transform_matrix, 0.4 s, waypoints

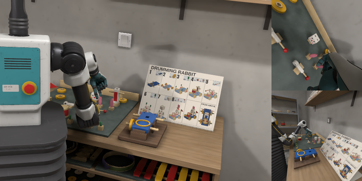R 421 -372 115, -26 -22 -94, 90 -40 -16, 43, tips 15 7 124, 15 87 126, 7 43 74, -10 40 66, -21 39 60. Base. Camera -1136 -70 690, 90 -29 -32, -28 -96 9
matrix: 0.345 0.900 -0.265 0.421 0.889 -0.404 -0.216 -0.372 -0.302 -0.161 -0.940 0.115; gripper: 0.043; thumb: 0.015 0.007 0.124; index: 0.015 0.087 0.126; middle: 0.007 0.043 0.074; ring: -0.010 0.040 0.066; little: -0.021 0.039 0.060
base: 0.000 0.000 0.000

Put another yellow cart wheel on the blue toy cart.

matrix: 0.148 0.979 -0.142 0.546 0.989 -0.146 0.023 -0.288 0.001 -0.144 -0.990 0.122; gripper: 0.044; thumb: 0.015 0.006 0.124; little: -0.021 0.040 0.060
